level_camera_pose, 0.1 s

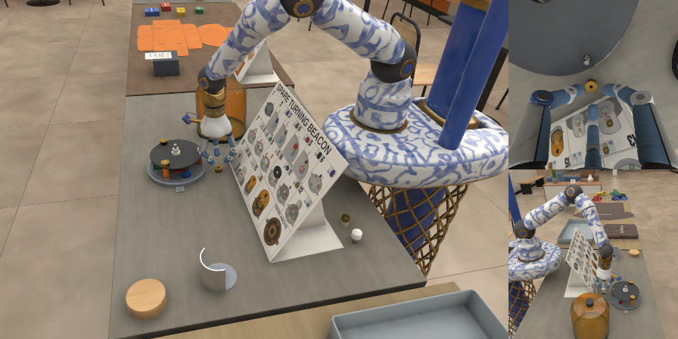R -83 673 949, 5 100 1, 73 -4 68, 34, tips 0 -25 146, 22 12 147, -21 12 147. Base. Camera 722, 2 60 80, 100 -4 0
R479668487505600501573496568034t500500500i500500500m500500500 B500500500

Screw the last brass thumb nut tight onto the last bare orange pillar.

R479669487505600501573496568034t500500501m499500500
